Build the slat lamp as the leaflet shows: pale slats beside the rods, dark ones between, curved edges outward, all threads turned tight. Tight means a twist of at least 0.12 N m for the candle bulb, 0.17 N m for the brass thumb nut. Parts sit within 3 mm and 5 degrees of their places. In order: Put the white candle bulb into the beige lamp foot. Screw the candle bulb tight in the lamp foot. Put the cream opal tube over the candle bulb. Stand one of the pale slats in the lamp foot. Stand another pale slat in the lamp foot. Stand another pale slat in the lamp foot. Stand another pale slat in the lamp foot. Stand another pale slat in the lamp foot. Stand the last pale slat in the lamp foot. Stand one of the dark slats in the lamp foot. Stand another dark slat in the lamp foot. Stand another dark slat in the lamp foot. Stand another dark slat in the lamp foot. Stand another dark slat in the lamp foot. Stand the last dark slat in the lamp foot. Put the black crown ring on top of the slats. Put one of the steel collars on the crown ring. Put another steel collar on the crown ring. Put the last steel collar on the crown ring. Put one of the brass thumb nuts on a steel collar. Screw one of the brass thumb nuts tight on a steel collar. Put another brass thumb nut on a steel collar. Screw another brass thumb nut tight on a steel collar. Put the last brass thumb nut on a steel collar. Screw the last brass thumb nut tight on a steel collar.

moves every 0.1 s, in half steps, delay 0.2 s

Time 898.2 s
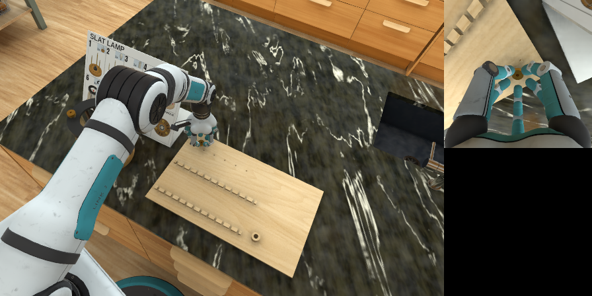C557 R493730409500600500548500588031t500477647i523492646m514519647r486519647l478493647e465601337

R499510498
R499506498
hold
hold
Rt500502500i499501500m499499500r501498500l502501500
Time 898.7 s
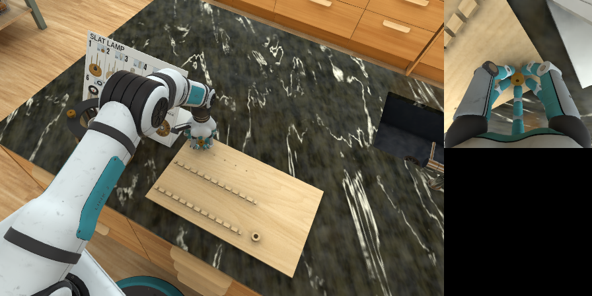C557 R493734409500600500548500588031t500477647i523492646m514519647r486519647l478493647e465603338

Rt500505500i496502500m497496500r503495500l505502500
Rt500505500l505502500
Rt500505500i496501500m497496500r504495500l506502500
Rt500501500i495501500m497496500r501499499l506502499
Rm497496500l501500499
Ri495501500m500500499
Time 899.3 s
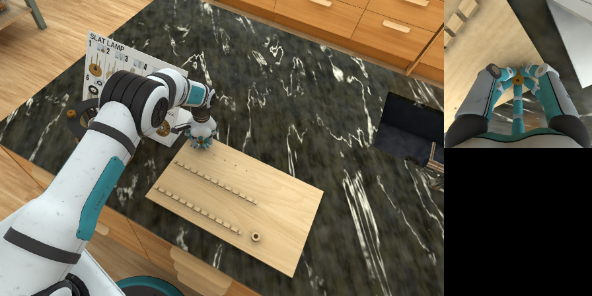C557 R493733409500600500548500588022t500481647i518494647m511515647r489516648l483494648e465603338

Rt500504498i498501498m497497497r503496498l505502497
Rt500508496i494502496m495493495r506492496l511504495
Rr506491496l512504495
hold
R501494497i494503497r504492496l510503496
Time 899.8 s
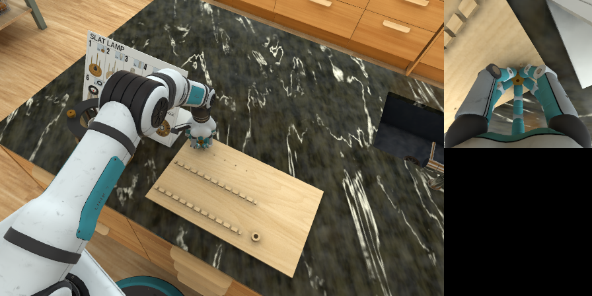C557 R493734409500600500548500588020t500482647i517494646m510514646r490515647l483495647e465603338

R501490497
R501482497
R501474497
R501466497
R499464498
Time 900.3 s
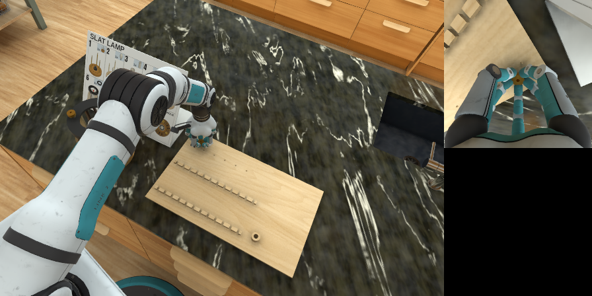C557 R493731409500600500548500588020t500482647i517494646m511514646r490515647l483495648e465601337

R498472496
R501482497
R501492497
hold
hold
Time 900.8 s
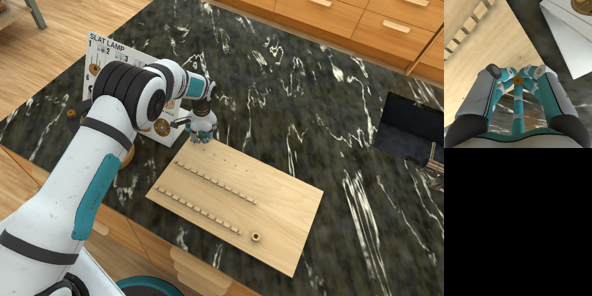C557 R493725409500600500548500588020t500482647i517494646m511514646r490515647l483495648e465597336

hold
R489464492
R479428488500498500500t500506498r503491496l510503495
R471398488502492499500i493503496m494493496l511503494
R468392485500482500500t500507497i492504496m494492496r504490495l512504494
R466396486498454501500t500508496r505490494l513504493
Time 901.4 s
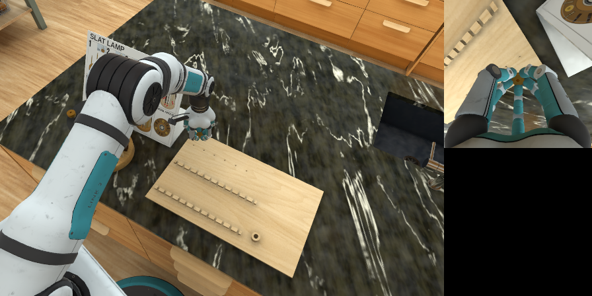C557 R491718409500600500547500588020t500482647i517495646m511514646r490515647l483495648e463590334

R464410487498426501500i491504495m493491495r506489494
R461426484498414501500t500508496
R457438481500414500500l513505492
R453452479500414500500
R452460480498414501500
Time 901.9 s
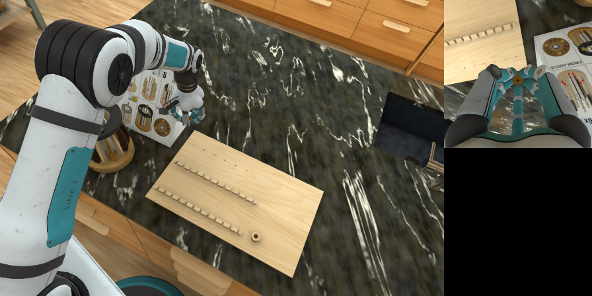C557 R480691405500600500492500600020t500482647i516495646m510514647r489515647l484494648e454568324

R449470479498412501500
R449476479500412500500
R449480479500414500500
R449480479498414501500
R449480479498412501500
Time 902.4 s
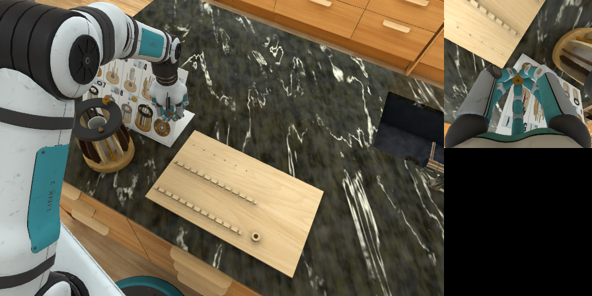C557 R466683400500600500422500563020t500482647i516495646m510514647r489515647l484495647e447560318

R449482479498412501500i491503495m494490494l513505493
R447482480501414502500
R448482477501414502500
R448480477500414500500
R446478478500412500500
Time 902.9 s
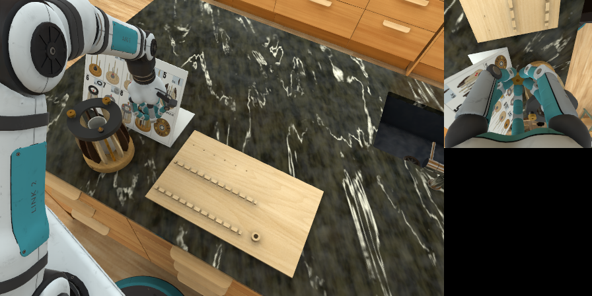C557 R452679395500600500401500487020t500482647i516494646m510514647r489515647l483495647e441554313

R444480477498412501500
R439480477498414501500
R435478472500414500500
R431478470501416502500
R429482471499424503500
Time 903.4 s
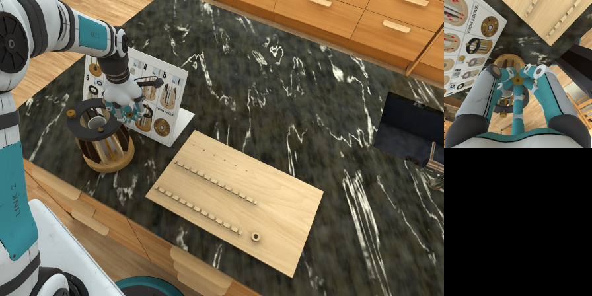C557 R438674390500600499436499424020t500482647i516494646m510514647r490515647l483495647e435550309

R433488473498438501500
R445496479500464500500
R460506482500486500500
R479504488501496502500
hold
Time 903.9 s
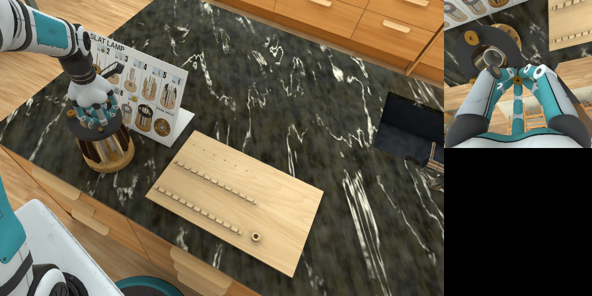C557 R419671384501600499492499400020t500482647i516494646m510514647r490515647l483495647e428547303

hold
hold
hold
hold
Ri492505496m493491495r505488494l514504493
hold
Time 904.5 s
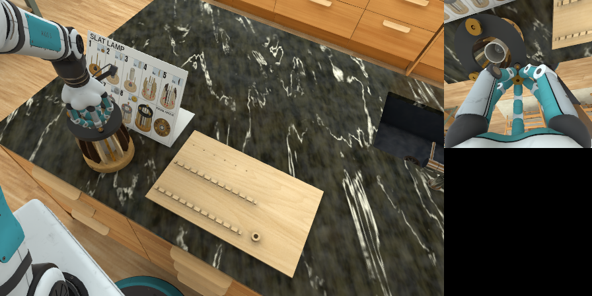C557 R418672383500600500493500400020t500482647i516494646m510514647r490515647l483495647e428546303

hold
R502506499
R501516502
R500520500
R501520497
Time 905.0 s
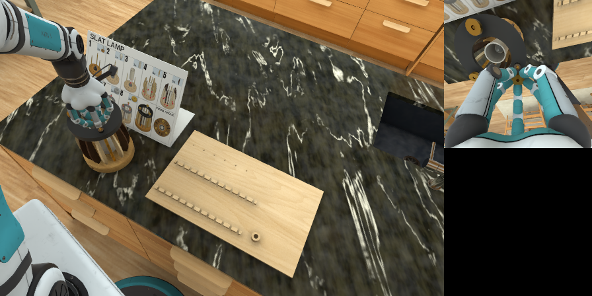C557 R418673383500600500493500400020t500482647i516495646m510514647r489515647l484494647e428547304

R501516497i491503495m494490494
R501512497
R500508496
R500508496
R500506496
